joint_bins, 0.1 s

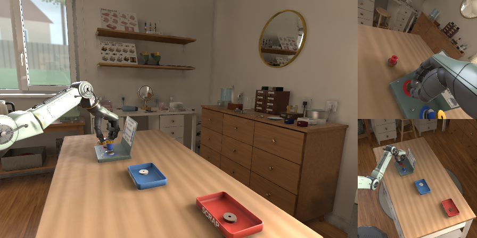R joints -68 34 80 -8 -78 13, 354 656 67, 0 0 -100, 58 82 0, 29, tips 20 32 148, 30 80 150, 9 80 150, -13 50 71. Torso joints 591. Base. Camera 698 -331 345, 0 98 -18, 100 0 2

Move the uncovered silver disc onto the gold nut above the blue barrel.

128 128 129 128 126 128 32 128 128 128 128 128 128 128 128 128 128 129 127 128 128 128 128
